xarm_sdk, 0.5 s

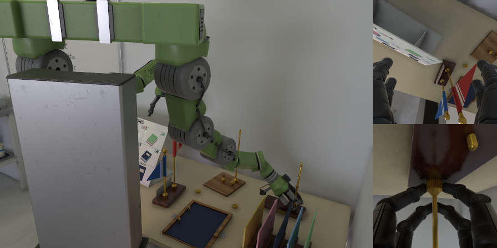R 439 -630 50, -4 -72 -69, 100 -5 0, 19, tips 18 -17 145, 18 17 146, -18 5 146, -18 -5 146. L 636 -19 333, 0 0 -100, 0 -100 0, 126, tips 18 74 147, 18 -74 147, -18 -74 147, -18 74 147. Base. Camera -690 -344 815, 92 15 -36, 17 -98 2
right.set_servo_cartesian([439.2, -629.6, 50.2, -179.7, 46.4, 87.2])
right.set_gripper_position(125)
right.move_thumb(18.2, -17.5, 145.4)
right.move_index(18.4, 17.2, 145.7)
right.move_middle(-18.4, 4.7, 145.9)
right.move_ring(-18.4, -4.7, 145.9)
left.set_servo_cartesian([636.1, -19.4, 332.6, -179.9, 0.1, 0.0])
left.set_gripper_position(850)
left.move_thumb(18.4, 74.0, 146.6)
left.move_index(18.4, -74.1, 146.5)
left.move_middle(-18.4, -74.1, 146.5)
left.move_ring(-18.4, 74.1, 146.5)
base.move(0.0, 0.0, 0.0)

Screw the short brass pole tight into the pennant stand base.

right.set_servo_cartesian([439.2, -629.8, 51.6, -179.6, 46.4, 84.2])
right.set_gripper_position(27)
right.move_thumb(18.2, -10.6, 143.4)
right.move_index(18.4, 6.9, 142.7)
right.move_middle(-18.4, -5.3, 141.9)
right.move_ring(-18.4, 5.3, 141.9)
left.set_servo_cartesian([635.8, -19.0, 332.8, -180.0, 0.1, 0.0])
base.move(0.0, 0.2, 0.0)
